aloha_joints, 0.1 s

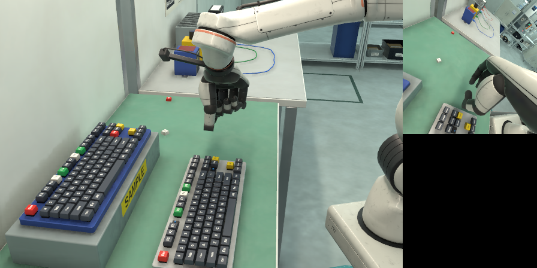R joints 15 -1 105 -62 97 77, 467 -230 78, 6 6 -100, -41 -91 -8, 10, tips 25 44 155, 25 89 157, 9 61 105, -14 57 94, -30 56 85. Torso joints 321. Camera 680 687 564, -17 -86 -47, -98 20 0
[0.267, -0.009, 1.838, -1.083, 1.697, 1.342, 0.07, 0.025, 0.044, 0.155, 0.025, 0.089, 0.157, 0.009, 0.061, 0.105, -0.014, 0.057, 0.094, -0.030, 0.056, 0.085, 0.321]

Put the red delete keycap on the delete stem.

[0.374, 0.072, 1.755, -1.098, 1.623, 1.293, 0.07, 0.025, 0.044, 0.155, 0.025, 0.089, 0.157, 0.009, 0.061, 0.105, -0.014, 0.057, 0.094, -0.029, 0.056, 0.085, 0.322]
